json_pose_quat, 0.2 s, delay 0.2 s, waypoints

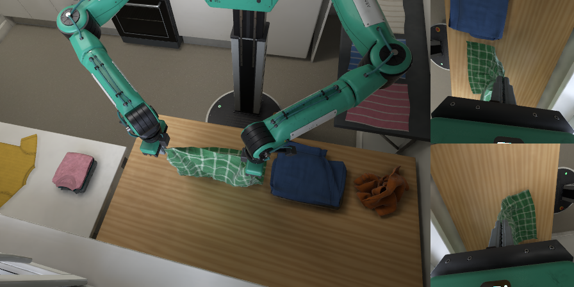R 664 -161 1139, -1 0 -100, -100 -1 1, 2. L 668 164 1144, 0 1 -100, 100 1 0, 3. Base. Camera 981 189 1984, -40 -19 -90, -24 97 -9
{"right": {"position": [0.664, -0.161, 1.139], "rotation": [0.002, 0.711, -0.703, -0.002], "gripper": 0.002}, "left": {"position": [0.668, 0.164, 1.144], "rotation": [0.002, -0.705, -0.709, -0.002], "gripper": 0.003}, "base": [0.000, 0.000, 0.000]}

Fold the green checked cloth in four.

{"right": {"position": [0.721, -0.162, 1.069], "rotation": [-0.001, 0.708, -0.706, 0.001], "gripper": 0.000}, "left": {"position": [0.725, 0.163, 1.074], "rotation": [-0.001, -0.706, -0.708, -0.004], "gripper": 0.006}}
